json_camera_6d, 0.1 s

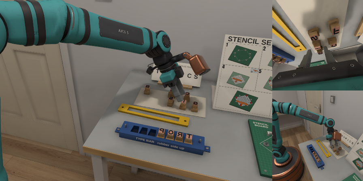R 176 18 858, 46 83 32, 35 -50 79, 41. Camera 542, 2 -84 -54
{"arm": {"position": [0.176, 0.018, 0.858], "rotation": [-0.815, 0.246, 0.525, 0.354, -0.505, 0.787], "gripper": 0.041}}

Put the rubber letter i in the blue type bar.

{"arm": {"position": [0.179, 0.025, 0.860], "rotation": [-0.815, 0.245, 0.525, 0.355, -0.505, 0.787], "gripper": 0.041}}
